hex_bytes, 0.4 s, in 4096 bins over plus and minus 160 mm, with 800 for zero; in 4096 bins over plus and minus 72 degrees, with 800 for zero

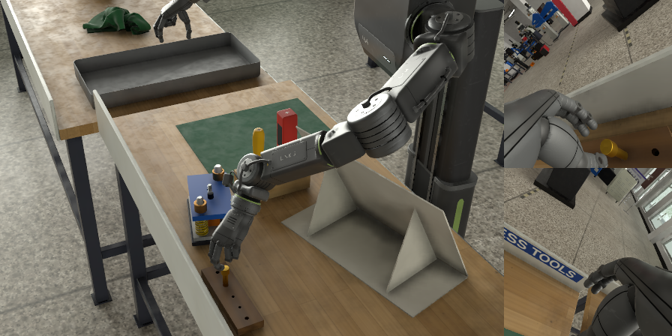R -224 798 1836, 0 100 0, -98 0 -21, 64, tips 13 1 105, 20 77 105, 5 78 106, -8 34 55, -18 33 50. L -64 999 1124, -1 100 -3, 60 3 80, 29, tips 12 -18 105, 20 -60 106, 6 -60 105, -8 -33 56, -17 -33 50. Base. Camera 1093, 0 56 83, 100 1 0

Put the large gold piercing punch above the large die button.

80080080080080080033880080080080080080080080080080080080080080080081B8248D48088097F1A4D800800800800800800800800800800800800800800800800800800
